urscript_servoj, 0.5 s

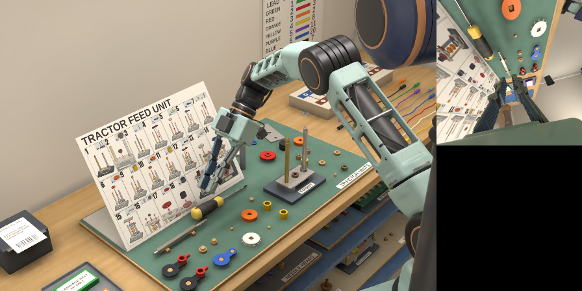R joints -13 53 -13 71 48 79 52, 574 228 947, -25 59 -77, -92 -38 1, 17. Torso joints 353. Base. Camera -520 593 1748, 81 -29 -52, -36 -93 -4
servoj([-0.2269, 0.9165, -0.2190, 1.2360, 0.8414, 1.3820, 0.9161])
rq_move(223)
set_torso([0.353])
set_base([0.000, 0.000, 0.0000])

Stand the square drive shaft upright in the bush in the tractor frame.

servoj([-0.2130, 1.1332, -0.1064, 1.1617, 0.9893, 1.3636, 0.8126])
